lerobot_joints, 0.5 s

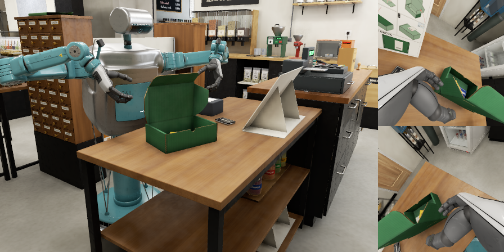R joints 104 75 -72 128 100 -62 127, 473 -172 224, 8 93 -35, 58 -33 -74, 63, tips 15 7 125, 21 86 126, 4 86 125. L joints 116 75 -86 122 108 -59 116, 485 184 224, 3 -94 -35, -60 -29 75, 63, tips 15 -8 125, 21 -86 125, 4 -86 125. Torso joints 198. Base. Camera 1512 -651 425, -77 57 -30, 59 81 0
{"right_j1.pos": 104.1, "right_j2.pos": 74.6, "right_j3.pos": -71.8, "right_j4.pos": 128.1, "right_j5.pos": 100.3, "right_j6.pos": -61.6, "right_j7.pos": 126.6, "right_grip.pos": 66, "right_thumb_x.pos": 15.4, "right_thumb_y.pos": 7.5, "right_thumb_z.pos": 124.6, "right_index_x.pos": 21.2, "right_index_y.pos": 85.6, "right_index_z.pos": 125.5, "right_middle_x.pos": 4.3, "right_middle_y.pos": 86.3, "right_middle_z.pos": 125.4, "left_j1.pos": 115.8, "left_j2.pos": 74.9, "left_j3.pos": -86.3, "left_j4.pos": 122.3, "left_j5.pos": 107.6, "left_j6.pos": -58.6, "left_j7.pos": 115.6, "left_grip.pos": 66, "left_thumb_x.pos": 15.2, "left_thumb_y.pos": -7.8, "left_thumb_z.pos": 124.5, "left_index_x.pos": 21.2, "left_index_y.pos": -85.7, "left_index_z.pos": 125.3, "left_middle_x.pos": 4.3, "left_middle_y.pos": -85.8, "left_middle_z.pos": 125.4, "t1.pos": 198.0, "forward.pos": 0.0, "left.pos": 0.0, "turn_left.pos": 0.0}

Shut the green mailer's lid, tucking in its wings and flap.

{"right_j1.pos": 104.2, "right_j2.pos": 59.2, "right_j3.pos": -73.2, "right_j4.pos": 117.2, "right_j5.pos": 96.4, "right_j6.pos": -63.5, "right_j7.pos": 131.8, "right_grip.pos": 67, "right_thumb_x.pos": 15.4, "right_thumb_y.pos": 7.6, "right_thumb_z.pos": 124.6, "right_index_x.pos": 21.1, "right_index_y.pos": 85.8, "right_index_z.pos": 125.5, "right_middle_x.pos": 4.4, "right_middle_y.pos": 86.5, "right_middle_z.pos": 125.4, "left_j1.pos": 114.4, "left_j2.pos": 60.8, "left_j3.pos": -86.7, "left_j4.pos": 113.5, "left_j5.pos": 104.9, "left_j6.pos": -57.9, "left_j7.pos": 122.0, "left_grip.pos": 66, "left_thumb_x.pos": 15.3, "left_thumb_y.pos": -7.7, "left_thumb_z.pos": 124.5, "left_index_x.pos": 21.2, "left_index_y.pos": -85.9, "left_index_z.pos": 125.3, "left_middle_x.pos": 4.3, "left_middle_y.pos": -86.0, "left_middle_z.pos": 125.4, "t1.pos": 198.0, "forward.pos": 0.0, "left.pos": 0.0, "turn_left.pos": 0.0}
